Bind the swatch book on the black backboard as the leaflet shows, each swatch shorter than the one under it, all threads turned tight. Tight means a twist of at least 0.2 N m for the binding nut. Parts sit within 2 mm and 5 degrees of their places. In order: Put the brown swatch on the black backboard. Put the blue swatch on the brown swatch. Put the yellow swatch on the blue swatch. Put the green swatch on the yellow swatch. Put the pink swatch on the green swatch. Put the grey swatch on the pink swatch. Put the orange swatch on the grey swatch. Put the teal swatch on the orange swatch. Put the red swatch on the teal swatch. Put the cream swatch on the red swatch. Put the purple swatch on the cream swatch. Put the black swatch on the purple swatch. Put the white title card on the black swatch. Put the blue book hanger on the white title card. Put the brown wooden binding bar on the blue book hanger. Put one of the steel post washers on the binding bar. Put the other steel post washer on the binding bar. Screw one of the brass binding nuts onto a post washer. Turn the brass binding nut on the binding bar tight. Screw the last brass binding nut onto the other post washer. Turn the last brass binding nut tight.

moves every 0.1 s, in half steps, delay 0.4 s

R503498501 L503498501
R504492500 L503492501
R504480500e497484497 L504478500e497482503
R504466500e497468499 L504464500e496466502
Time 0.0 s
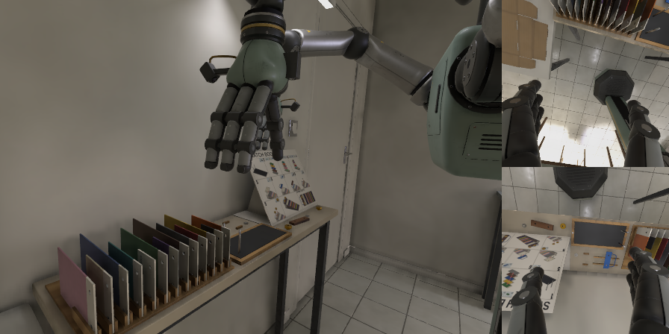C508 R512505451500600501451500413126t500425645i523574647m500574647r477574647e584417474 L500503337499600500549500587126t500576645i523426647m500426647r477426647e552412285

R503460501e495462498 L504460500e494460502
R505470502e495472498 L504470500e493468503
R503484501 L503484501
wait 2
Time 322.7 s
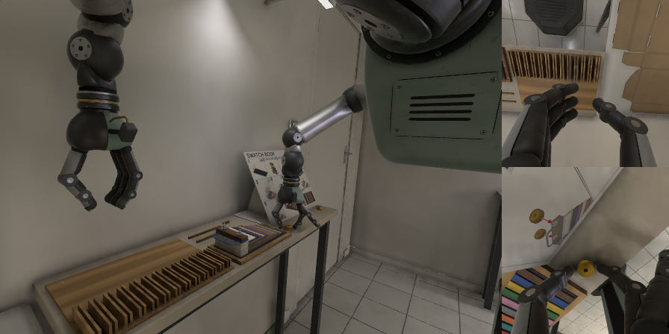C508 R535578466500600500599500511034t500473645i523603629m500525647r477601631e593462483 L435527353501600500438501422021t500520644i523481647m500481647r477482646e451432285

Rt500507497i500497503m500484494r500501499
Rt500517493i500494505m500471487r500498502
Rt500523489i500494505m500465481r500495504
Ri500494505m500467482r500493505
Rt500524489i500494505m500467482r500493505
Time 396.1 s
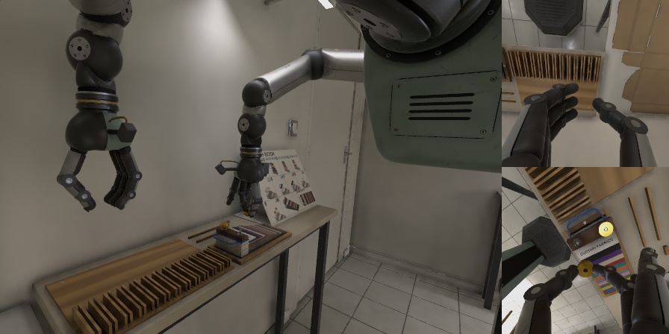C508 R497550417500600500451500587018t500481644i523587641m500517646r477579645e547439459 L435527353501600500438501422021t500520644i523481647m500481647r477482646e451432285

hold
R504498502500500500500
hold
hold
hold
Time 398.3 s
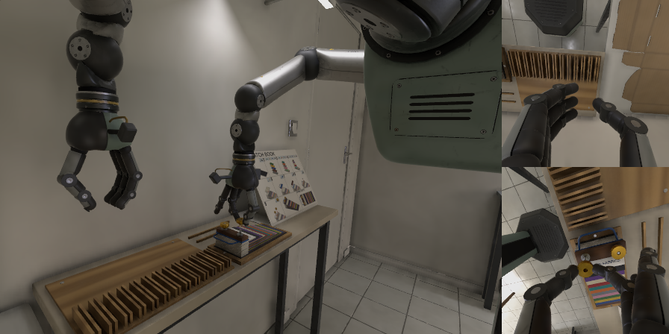C508 R494554412500600500435500576018t500481644i523587641m500517646r477579645e541441453 L435527353501600500438501422021t500520644i523481647m500481647r477482646e451432285

hold
R502502503
R502506503
R503508501
R503508501
R503508501
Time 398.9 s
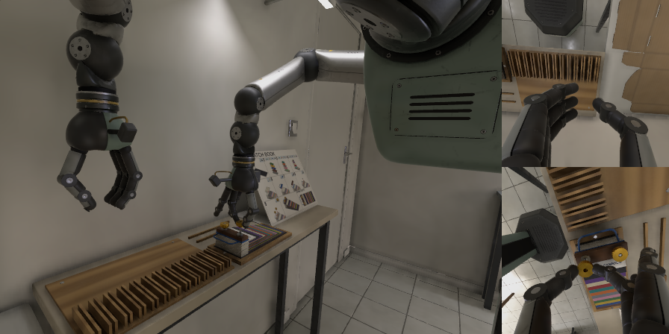C508 R494555412500600500435500576018t500481644i523587641m500517646r477579645e541442452 L435527353501600500438501422021t500520644i523481647m500481647r477482646e451432285

R503510501
R503510501
R503510501
R503508501
R503506501
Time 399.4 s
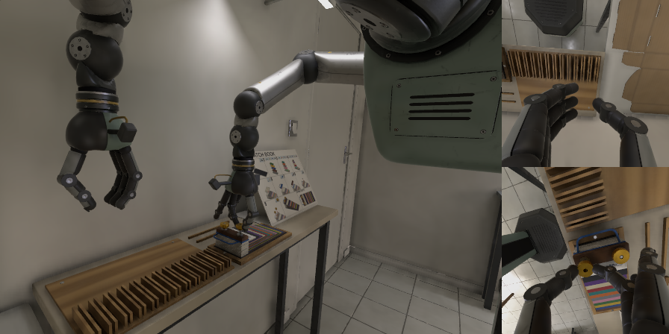C508 R494558412500600500435500576018t500481644i523587641m500517646r477579645e540444452 L435527353501600500438501422021t500520644i523481647m500481647r477482646e451432285

R503498501
hold
hold
hold
hold
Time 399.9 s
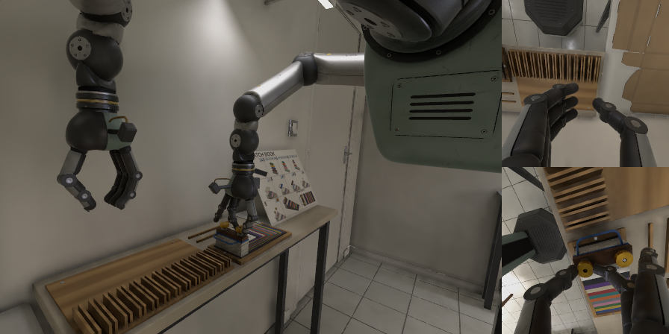C508 R493560412500600500435500576018t500481644i523587641m500517645r477579645e540445452 L435527353501600500438501422021t500520644i523481647m500481647r477482646e451432285

hold
R503498501500518500500
R503498501499554498500
R503498501499580498500
R503498501500586500500
R503500501501586502500
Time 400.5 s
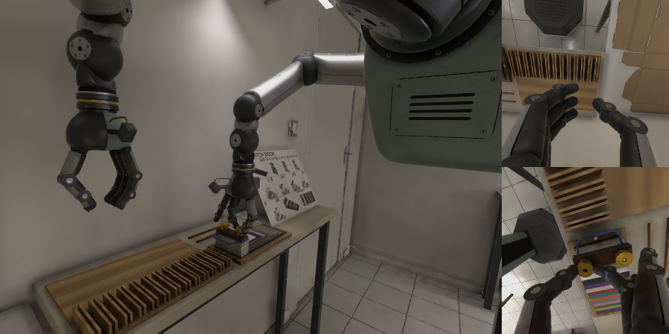C508 R493560412500600500437500577018t500481644i523587641m500517645r477579645e540445452 L435527353501600500438501422021t500520644i523481647m500481647r477482646e451432285

R503500501500586500500
R504498502500588500500
R503500501500588500500
R503500501500588500500t500523489m500467483r500499500
R504498502500588500500
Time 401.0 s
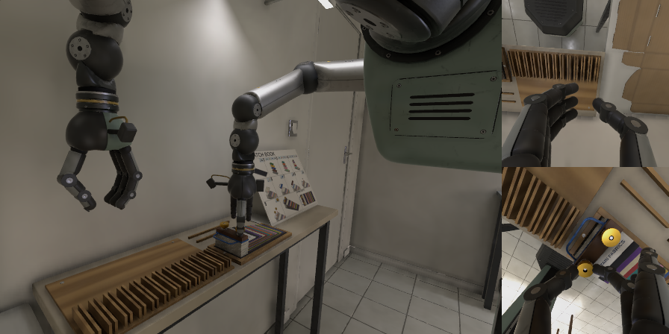C508 R493560412500600500506500600018t500481644i523587641m500517645r477579645e541451455 L435527353501600500438501422021t500520644i523481647m500481647r477482646e451432285

R504500502499588498500
R503500501499586498500
R503498501502588499500
R504498502502588499500
R503500501500586500500
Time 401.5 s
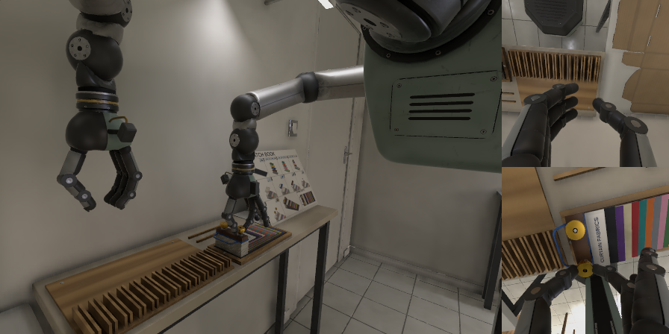C508 R493560412500600500578500563018t500481644i523587641m500517645r477578645e543458457 L435527353501600500438501422021t500520644i523481647m500481647r477482646e451432285

R503500501500588500500
R503498501500588500500
R503498501502586499500
R503500501501588497500
R503498501499588498500
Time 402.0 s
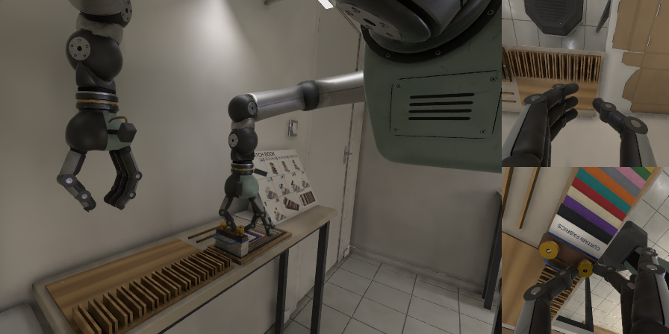C508 R493560412501600500599499485018t500481644i523587641m500517646r477578645e544464458 L435527353501600500438501422021t500520644i523481647m500481647r477482646e451432285

R504498502500588500500
R504498502500586500500
R503498501500588500500
R503500501500588500500
R503498501500588500500
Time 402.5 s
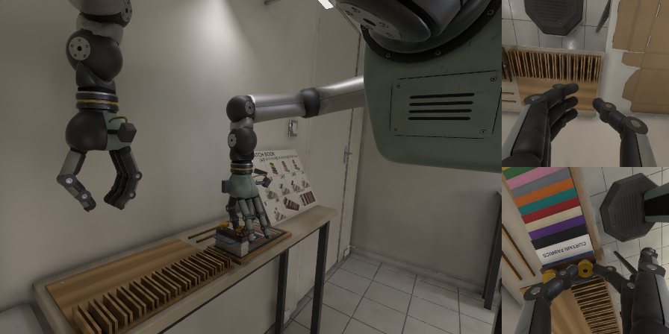C508 R493560412501600499555498417018t500481644i523587641m500517646r477578645e545470458 L435527353501600500438501422021t500520644i523481647m500481647r477482646e451432285

R503498501500586500500
R503500501500586500500
R503500501500586500500
R503498501500588500500
R503500501500588500500
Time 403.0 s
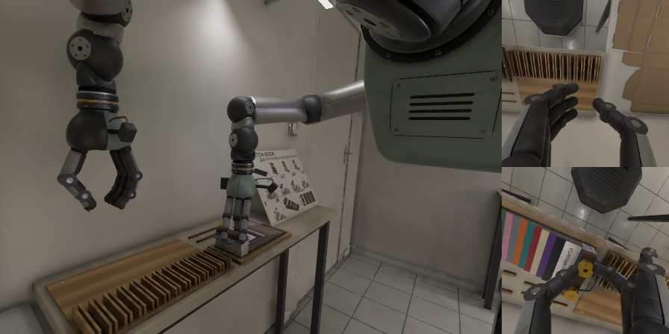C508 R493560412500600498475498403018t500481644i523587641m500517646r477578645e547475459 L435527353501600500438501422021t500520644i523481647m500481647r477482646e451432285

R503500501499588498500
R503498501499588498500
R502498499500586500500
R502500499500584500500
R503500501500554500500
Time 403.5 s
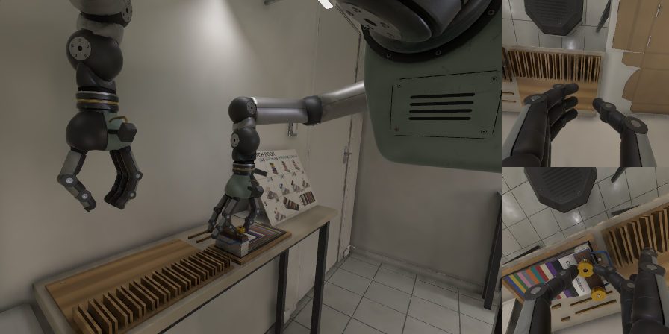C508 R493560412498600499412498453018t500481644i523587641m500517646r477578645e548476459 L435527353501600500438501422021t500520644i523481647m500481647r477482646e451432285

R503498501500520500500
hold
hold
R502498499501498497500t500518492i500501499m500472487r500499500e489480495
R502500499502496496500t500507498m500489497r500499500e486474493
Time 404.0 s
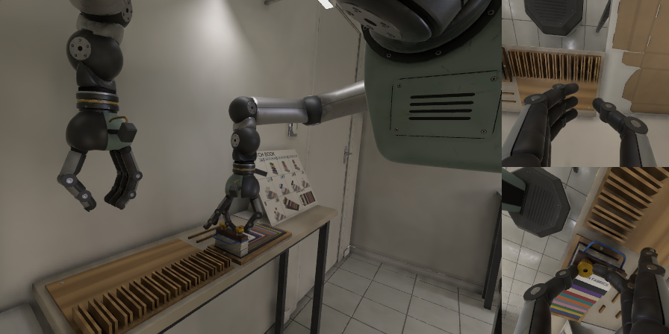C508 R493560412498600500401498516018t500481644i523587641m500517646r477578645e548476459 L435527353501600500438501422021t500520644i523481647m500481647r477482646e451432285

R503500501501494497500t500499500i500501500m500500501r500501500e489480495
R504498499499494498500i500502499m500501500r500501500e493486497
R503496501500496500500t500499500e493484497
R502496499500488500500m500500499e489472495
R502496499500448500500t500498499m500501499e486456493
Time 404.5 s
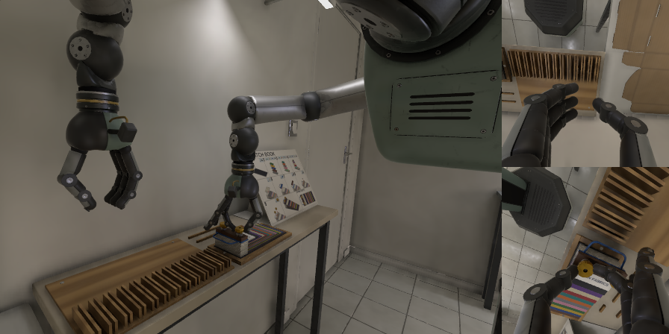C508 R493560412500600500401500515020t500481644i523585643m500518646r477577645e546473458 L435527353501600500438501422021t500520644i523481647m500481647r477482646e451432285

R504496499500408500500t500497499m500502499e489456495
R503496501498390501500m500502500
R503498501498386501500e492472496
R503498501499384503500t500499501i500506496m500502501r500510495
R504498499501386502500t500499501r500514492
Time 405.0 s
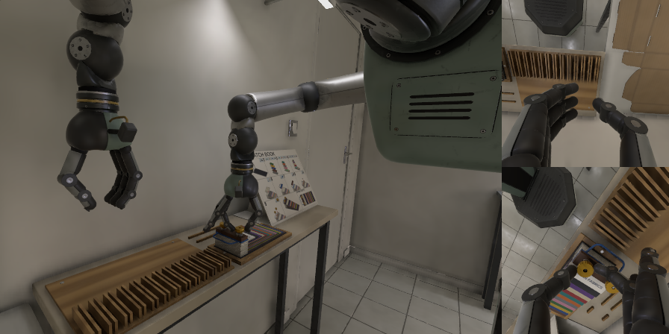C508 R493560412500600500401500486025t500478644i523588641m500521646r477579645e544466458 L435527353501600500438501422021t500520644i523481647m500481647r477482646e451432285

R504498499500386500500t500499501i500511492r500519488e491472489
R503498501500386500500r500513491
R501498502498386501500i500508494r500510492e491466487
R503500501498386501500i500506494r500506495
R503498501499384503500i500504496
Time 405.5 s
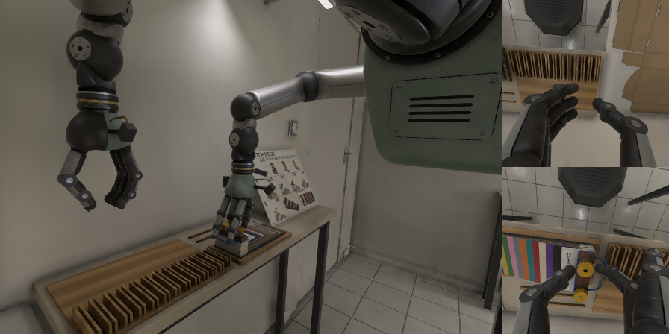C508 R493560412500600500464500407030t500476644i523592638m500523646r477588640e543457457 L435527353501600500438501422021t500520644i523481647m500481647r477482646e451432285

R504498499500386500500i500503497m500501500
R504498499500388500500r500501499e489466481
R503498501498388501500
R503498501499386503500
R503498501499386503500
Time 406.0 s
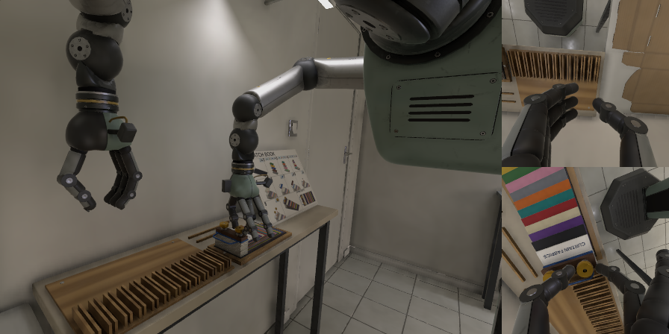C508 R493560412500600500567500425030t500475645i523601630m500523647r477602630e541448454 L435527353501600500438501422021t500520644i523481647m500481647r477482646e451432285

R503498501500386500500e487470473
R503500501500388500500
R503498501498388501500e493482483
R503498501498386501500e497488488
R503498501499386503500e497500495
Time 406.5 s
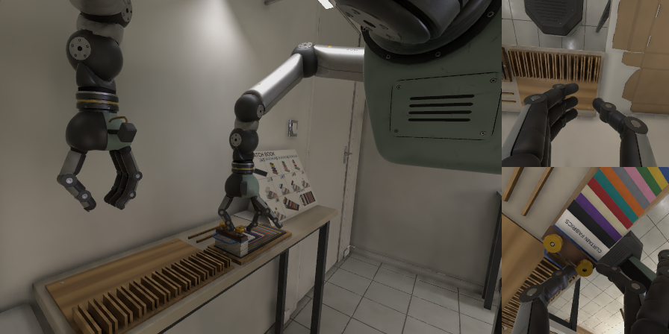C508 R493559412500600500597500523031t500475645i523602629m500524647r477603629e539440449 L435527353501600500438501422021t500520644i523481647m500481647r477482646e451432285

R503498501501386502500e498500497
R503498501500384500500e499508503
R503500501500394500500
R503498501498434501500
hold
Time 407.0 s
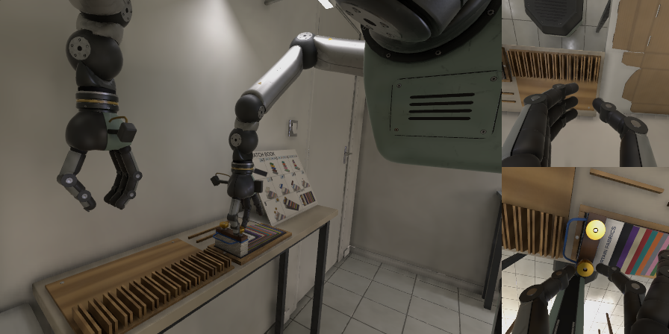C508 R493559412500600500527500596031t500475645i523602629m500524647r477603629e537435444 L435527353501600500438501422021t500520644i523481647m500481647r477482646e451432285

hold
R503500501500500500500
hold
Rt500501500m500498500
R503502501t500504500m500495500
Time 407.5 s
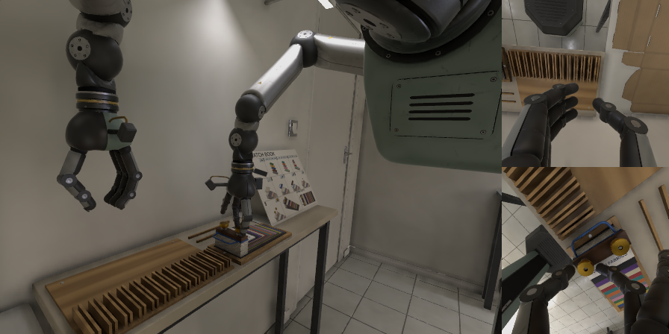C508 R493559412500600500465500594031t500475645i523602629m500524647r477603629e537434444 L435527353501600500438501422021t500520644i523481647m500481647r477482646e451432285

R503504501
Rt500504500m500495500
R503500501500502500500t500504500m500495500
R503498501500508500500t500501500m500499500
R503498501500520500500t500508497i500498502m500487495r500498502
R503498501500548500500t500516494i500495504m500474488r500494505
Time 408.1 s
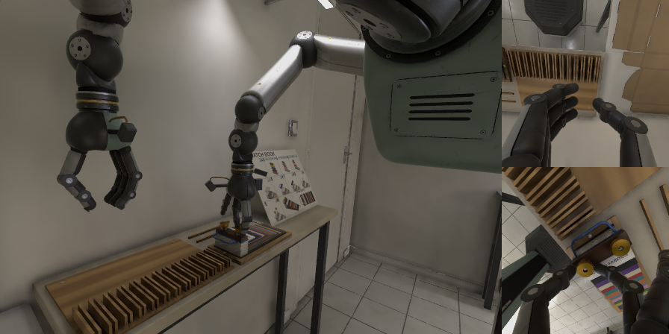C508 R493560412500600500465500594025t500477645i523602629m500520647r477603629e536434443 L435527353501600500438501422021t500520644i523481647m500481647r477482646e451432285

R503498501500576500500t500523490i500494505m500465481
R503498501500590500500i500494505r500494505
R503498501501590502500t500523490i500494505r500494505
R503498501503590501500i500493505r500494505
R503498501500592500500i500493504r500493505
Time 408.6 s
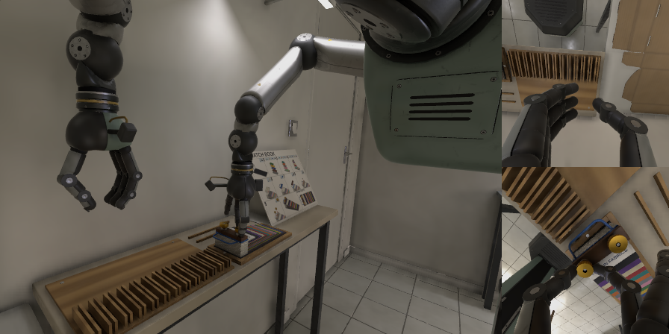C508 R493560412501600500483500599020t500480644i523601631m500517646r477601631e537436445 L435527353501600500438501422021t500520644i523481647m500481647r477482646e451432285

R501498502500590500500t500523489i500493504
R501498502500590500500i500493504
R501498502500590500500i500493504r500497502
R503498501500592500500t500523490i500493504r500497502
R503498501500592500500i500493503r500497502
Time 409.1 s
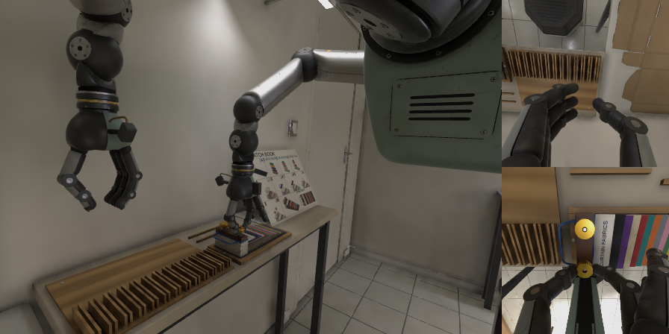C508 R493560412500600500564500577019t500480644i523591638m500517646r477592638e539444451 L435527353501600500438501422021t500520644i523481647m500481647r477482646e451432285

R503496501500590500500
R503496501502590499500
R504498499502590499500
R503498501501590502500
R503496501500590500500
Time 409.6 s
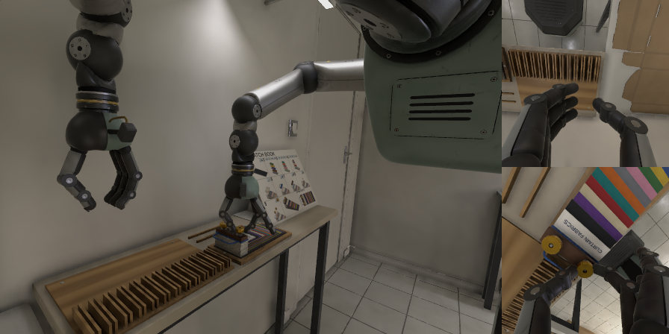C508 R493561412500600500600500501018t500481644i523581644m500517646r477587641e541452455 L435527353501600500438501422021t500520644i523481647m500481647r477482646e451432285

R504496499500590500500
R504496499502590499500
R503498501502592499500
R503498501500592500500
R503496501500592500500
